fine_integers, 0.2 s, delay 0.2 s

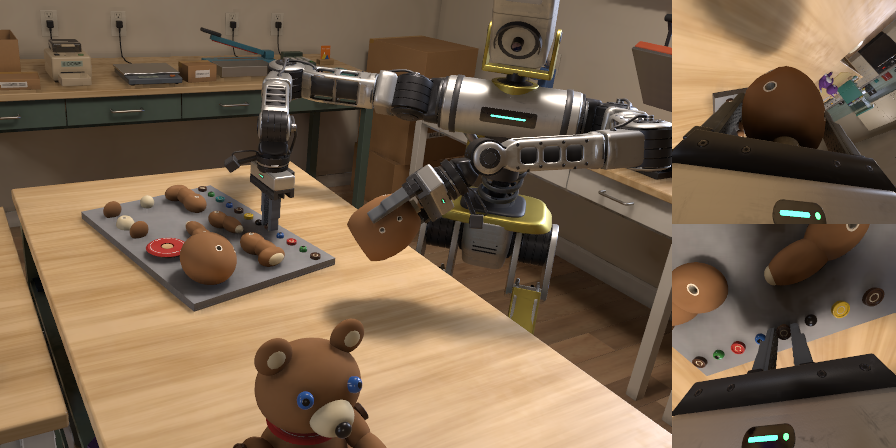R 358 -440 36, 0 0 -100, -67 -74 0, 19. L 529 -168 152, 36 -70 -61, 75 -17 64, 98. Base. Camera 1607 17 625, -89 -22 -40, -28 96 8
35764,-43995,3616,29279,-11315,-43,1948,52862,-16769,15200,18947,11786,-873,9796,0,0,0

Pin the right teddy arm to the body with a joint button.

37865,-45518,7886,29283,-11317,-41,0,52834,-16747,15306,18925,11770,-870,8797,-1,3,2
